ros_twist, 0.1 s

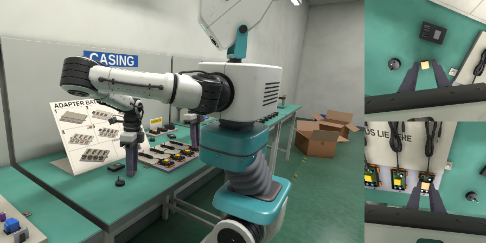R 320 -187 840, -14 0 -99, 0 -100 0, 21. L 375 196 817, 0 0 -100, 47 -89 0, 39. Base. Camera -267 782 1227, 56 -80 -23, -81 -58 5

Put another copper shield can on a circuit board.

right_twist: {linear: {x: -0.005, y: -0.001, z: -0.002}, angular: {x: 0.00, y: 0.00, z: 0.00}}
right_gripper: {position: 0.034}
left_twist: {linear: {x: 0.000, y: 0.000, z: 0.000}, angular: {x: 0.00, y: 0.00, z: 0.00}}
left_gripper: {position: 0.017}
cmd_vel: {linear: {x: 0.000, y: 0.000}, angular: {z: 0.00}}
